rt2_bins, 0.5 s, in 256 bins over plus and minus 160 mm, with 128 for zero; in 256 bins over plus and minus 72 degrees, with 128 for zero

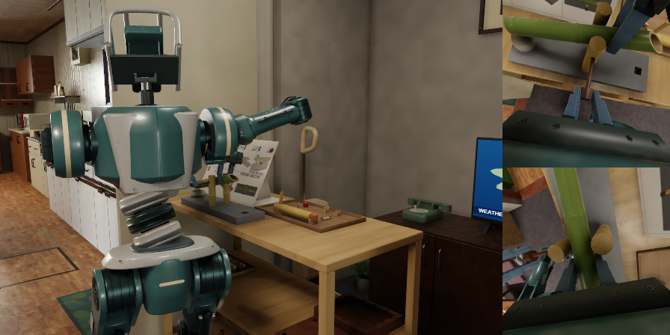R 359 -345 131, 1 22 -98, 16 -96 -21, 32. L 365 -222 128, 8 -52 -85, -98 -22 4, 20. Base. Camera -1180 229 433, 90 -41 -15, -41 -91 -1

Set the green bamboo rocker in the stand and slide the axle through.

0 128 128 128 128 128 128 254 130 119 128 128 128 128 255 128 128 128
